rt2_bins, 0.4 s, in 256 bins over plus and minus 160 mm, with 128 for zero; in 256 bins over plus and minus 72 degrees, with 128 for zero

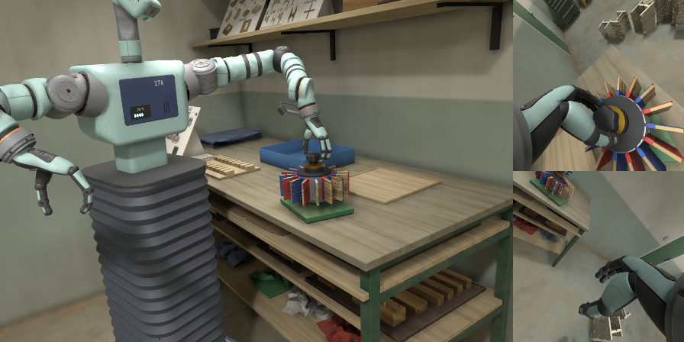R 439 -420 1068, 0 1 -100, 71 70 0, 52, tips 13 7 105, 17 72 105, 4 72 105. L 443 313 997, -25 3 -97, -96 9 25, 52, tips 13 -7 105, 18 -71 105, 4 -72 106. Base. Camera 1140 -656 1286, -67 69 -27, 73 68 -8

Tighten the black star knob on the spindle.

0 128 128 128 128 128 128 88 128 128 128 128 128 128 128 128 128 128 128 127 128 128 121 128 128 123 128 128 134 128 128 134 128 128 128 128
